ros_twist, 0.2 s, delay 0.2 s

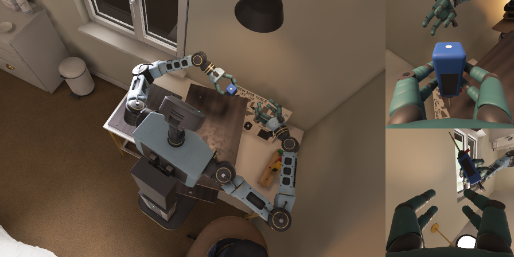R 445 -225 1451, 55 83 -12, -82 56 8, 50, tips 18 -33 131, 19 33 131, -19 33 131, -19 -33 131. L 464 -49 1395, -4 -95 -32, -84 20 -50, 34, tips 18 24 130, 19 -27 131, -19 -26 131, -19 25 130. Base. Camera -256 -200 2448, 37 16 -91, 56 -82 8

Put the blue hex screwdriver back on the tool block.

right_twist: {linear: {x: -0.023, y: 0.096, z: 0.032}, angular: {x: -0.61, y: 0.12, z: -0.31}}
right_gripper: {position: 0.050}
right_thumb: {thumb_x: 0.000, thumb_y: 0.000, thumb_z: 0.000}
right_index: {index_x: 0.000, index_y: 0.000, index_z: 0.000}
right_middle: {middle_x: 0.000, middle_y: 0.000, middle_z: 0.000}
right_ring: {ring_x: 0.000, ring_y: 0.000, ring_z: 0.000}
left_twist: {linear: {x: 0.000, y: 0.000, z: 0.000}, angular: {x: 0.00, y: 0.00, z: 0.00}}
left_gripper: {position: 0.020}
left_thumb: {thumb_x: 0.000, thumb_y: 0.000, thumb_z: 0.000}
left_index: {index_x: 0.000, index_y: 0.000, index_z: 0.000}
left_middle: {middle_x: 0.000, middle_y: 0.000, middle_z: 0.000}
left_ring: {ring_x: 0.000, ring_y: 0.000, ring_z: 0.000}
cmd_vel: {linear: {x: 0.000, y: 0.000}, angular: {z: 0.00}}
